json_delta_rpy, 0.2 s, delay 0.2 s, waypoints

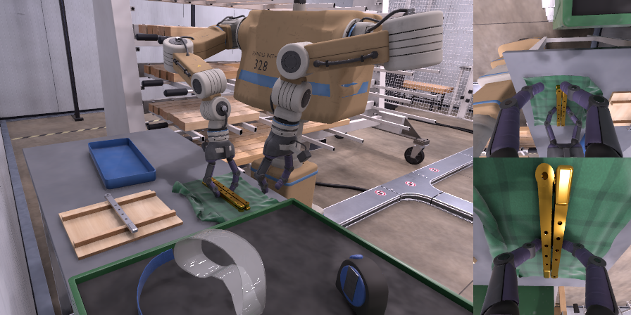R 337 40 18, 3 23 -97, -99 15 0, 30, tips 0 -24 145, 0 22 146. L 333 210 99, -2 -14 -99, 99 -13 0, 25, tips 0 21 146, 0 -21 146. Base. Camera 904 653 459, -66 -66 -37, -72 69 5

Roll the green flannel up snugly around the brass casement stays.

{"right": {"position": {"x": 18.6, "y": -2.3, "z": -0.4}, "rotation": {"roll": 0.0, "pitch": -0.1, "yaw": 0.0}, "grip": 0.12, "thumb": {"thumb_x": 0.0, "thumb_y": 11.3, "thumb_z": -3.4}, "index": {"index_x": 0.0, "index_y": -17.3, "index_z": -5.5}}, "left": {"position": {"x": 0.4, "y": 0.2, "z": -0.1}, "rotation": {"roll": -0.3, "pitch": -0.4, "yaw": -0.5}, "thumb": {"thumb_x": 0.0, "thumb_y": -1.2, "thumb_z": 0.0}, "index": {"index_x": 0.0, "index_y": 0.2, "index_z": -0.1}}}
